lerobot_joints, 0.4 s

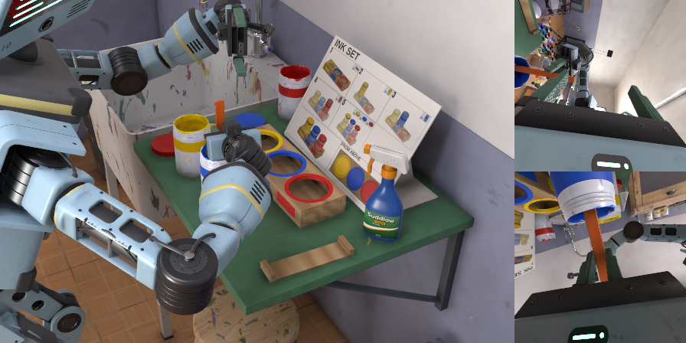R joints 86 63 -63 116 -44 38 122, 473 -125 1055, 15 96 -25, -99 16 1, 19. L joints 94 1 -20 57 113 -90 -148, 571 -34 1194, -34 -94 0, 1 -1 100, 110. Torso joints 420. Base. Camera -45 -1295 1854, 38 72 -58, 89 -46 0
{"right_j1.pos": 86.3, "right_j2.pos": 62.9, "right_j3.pos": -63.1, "right_j4.pos": 115.8, "right_j5.pos": -44.5, "right_j6.pos": 37.5, "right_j7.pos": 121.7, "right_grip.pos": 17, "left_j1.pos": 93.6, "left_j2.pos": 0.5, "left_j3.pos": -20.5, "left_j4.pos": 56.9, "left_j5.pos": 112.6, "left_j6.pos": -90.3, "left_j7.pos": -147.5, "left_grip.pos": 100, "t1.pos": 420.0, "forward.pos": 0.0, "left.pos": 0.0, "turn_left.pos": 0.0}

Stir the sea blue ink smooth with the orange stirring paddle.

{"right_j1.pos": 89.9, "right_j2.pos": 56.4, "right_j3.pos": -66.0, "right_j4.pos": 111.7, "right_j5.pos": -48.7, "right_j6.pos": 36.1, "right_j7.pos": 125.5, "right_grip.pos": 0, "left_j1.pos": 93.5, "left_j2.pos": 0.5, "left_j3.pos": -20.5, "left_j4.pos": 57.1, "left_j5.pos": 112.6, "left_j6.pos": -90.3, "left_j7.pos": -147.4, "left_grip.pos": 100, "t1.pos": 420.0, "forward.pos": 0.0, "left.pos": 0.0, "turn_left.pos": 0.0}
